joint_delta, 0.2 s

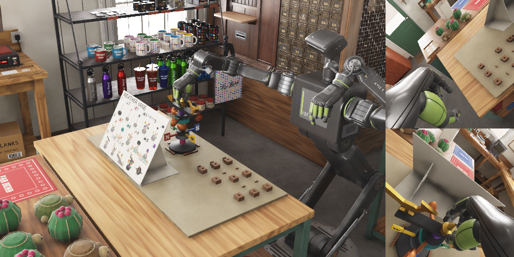R joints 105 68 -83 93 77 -78 31, 537 -398 245, 3 -1 -100, 99 -10 3, 6, tips 5 33 124, 24 64 125, 7 44 70, -10 41 62, -21 40 56. L joints 122 66 -70 118 100 -100 47, 364 250 355, 0 -1 -100, -99 17 0, 21, tips 15 -22 124, 15 -72 126, 6 -43 74, -10 -40 66, -21 -39 59. Torso joints 354. Base. Camera 1553 1208 1008, -50 -75 -42, -83 56 0

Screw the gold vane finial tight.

R500501500501500499501494t511511496i494490496m500500499r500500500l500500500 L500500500501500500500501t500500500i500500500m500500500r500500500l500500500 B500500500
